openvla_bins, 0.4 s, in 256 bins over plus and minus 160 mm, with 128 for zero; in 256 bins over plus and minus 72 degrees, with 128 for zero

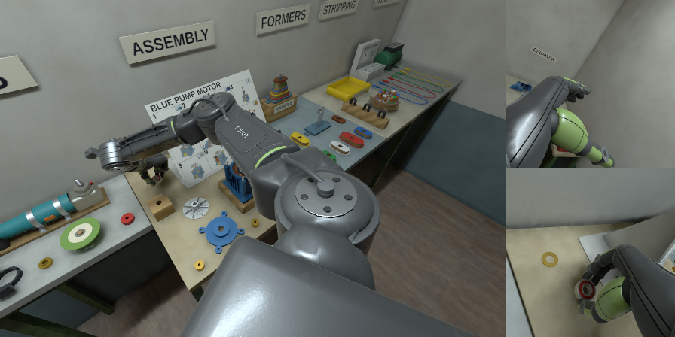R -334 31 762, 0 70 72, 21 -70 68, 27, tips 15 23 124, 24 65 125, 6 65 125, -10 43 56, -22 42 50. L -515 160 -136, -75 -35 56, 66 -29 70, 96, tips 15 12 123, 21 -106 124, 4 -106 125, -13 -107 122, -28 -104 102. Base. Head -65 45. Camera 1428, 0 -70 -71

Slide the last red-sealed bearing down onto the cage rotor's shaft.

131 71 70 128 127 128 32 128 128 128 128 128 128 128 128 128 128 128 128 128 128 128 128 128 128 128 128 128 255 128 128 128 128 128 128 128 128 128 128 128 128 128 128 128 128 128 128 128 128
